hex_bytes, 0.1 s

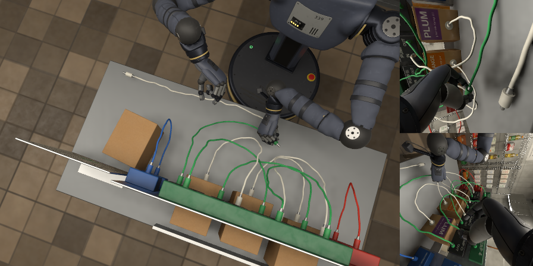R 9 995 276, -23 69 -68, 95 0 -32, 14, tips 16 26 124, 15 67 125, 7 43 74, -10 40 66, -22 39 59. L 270 1293 184, 50 67 -55, 74 -1 67, 4, tips 15 -33 124, 16 -59 125, 7 -45 63, -10 -42 56, -22 -42 51. Base. Camera 1345, -2 99 16, 100 2 0

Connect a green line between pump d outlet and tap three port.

800800800800800800D9C8008008008008008008008008008008008008008008007537B677389D80989BFFF800800800800800800800800800800800800800800800800800800
